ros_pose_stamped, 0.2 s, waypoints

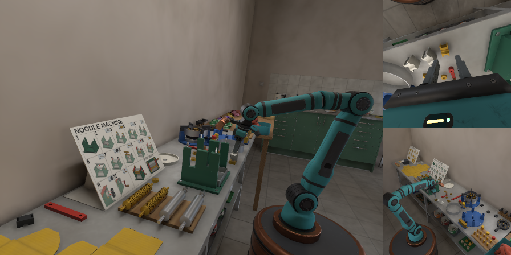R 457 93 92, 19 -2 -98, 11 99 0, 39. Base. Camera 363 1311 455, 28 -94 -21, -95 -30 8
pose: {position: {x: 0.4573, y: 0.0927, z: 0.0924}, orientation: {x: 0.053, y: 0.994, z: -0.005, w: 0.096}}
gripper: {position: 0.0393}
base: {forward: 0.0000, left: 0.0000, turn_left: 0.000}

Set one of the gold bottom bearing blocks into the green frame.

pose: {position: {x: 0.4640, y: 0.0828, z: 0.0726}, orientation: {x: 0.077, y: 0.992, z: -0.008, w: 0.103}}
base: {forward: 0.0001, left: 0.0000, turn_left: 0.000}
